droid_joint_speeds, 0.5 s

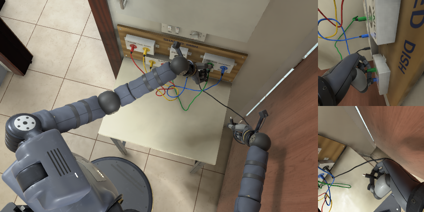R joints 75 53 -85 74 103 -60 76, 617 -268 158, -10 83 -55, 54 -42 -73, 0, tips 16 39 103, 19 58 108, 7 45 63, -10 44 55, -22 42 51. L joints 55 -12 -23 53 17 -69 174, 757 -65 205, 81 -53 -24, 20 -14 97, 0, tips 13 -41 104, 18 -61 108, 7 -45 62, -10 -43 56, -22 -42 51. Torso joints 702. Base. Camera 181 -246 1368, 24 20 -95, 64 -77 0

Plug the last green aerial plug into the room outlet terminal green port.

[0.00, 0.01, 0.00, 0.02, 0.00, 0.00, 0.01, 0.99, 0.000, 0.000, 0.000, 0.000, 0.000, 0.000, 0.000, 0.000, 0.000, 0.000, 0.000, 0.000, 0.000, 0.000, 0.000, -0.06, -0.03, 0.06, 0.10, -0.08, -0.06, -0.01, 1.00, -0.001, 0.005, 0.005, -0.003, -0.004, 0.005, 0.000, 0.002, 0.003, 0.000, 0.000, 0.002, 0.000, 0.002, 0.003, -0.001, 0.000, 0.000, 0.002]
